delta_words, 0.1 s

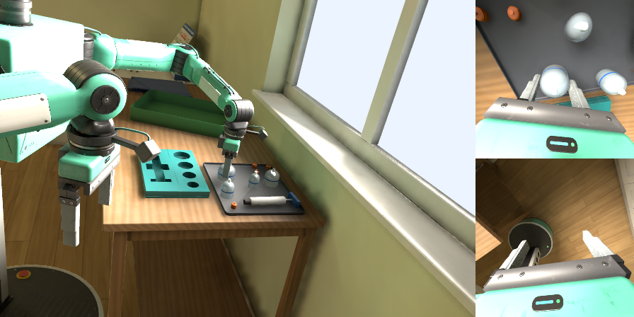R -169 391 555, 0 100 0, -11 0 -99, 110. L 73 595 1217, -1 100 1, -11 0 -99, 57. Base. Camera 633, 7 41 91, 98 -18 0

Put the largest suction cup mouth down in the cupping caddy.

R right 0 tipaway 0 L left 5 up 18 away 3 tipaway 0 close 3 B500500500
